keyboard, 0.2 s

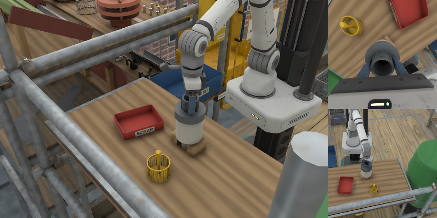R 81 653 874, 0 100 0, -6 0 100, 60. Camera 866, -1 61 79, 100 1 0

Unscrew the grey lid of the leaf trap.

> q20 x10
